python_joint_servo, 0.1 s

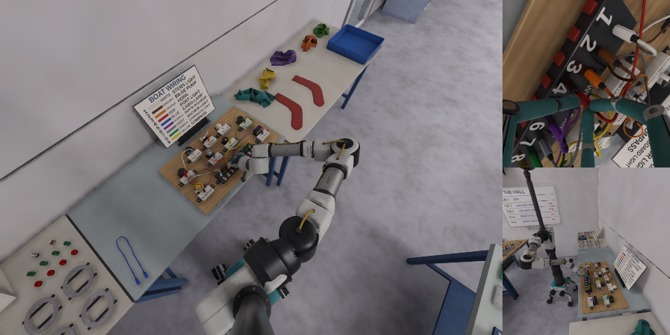R joints 75 74 -100 115 -142 37 -129, 563 -295 62, 68 14 -72, 69 23 69, 10, tips 0 -15 199, 7 7 199, -6 6 199. Torso joints 446. Base. Camera 30 -47 1100, 38 -27 -89, -59 -81 0
arm.servo_j([1.317, 1.297, -1.749, 2.002, -2.484, 0.644, -2.253])
arm.gripper.move(0.010)
arm.move_thumb(0.000, -0.015, 0.199)
arm.move_index(0.007, 0.007, 0.199)
arm.move_middle(-0.006, 0.006, 0.199)
torso.move(0.446)
base.move(0.000, 0.000, 0.000)

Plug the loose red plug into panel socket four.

arm.servo_j([1.307, 1.292, -1.753, 1.993, -2.490, 0.638, -2.249])
arm.gripper.move(0.000)
arm.move_index(0.001, 0.002, 0.197)
arm.move_middle(0.000, 0.001, 0.196)
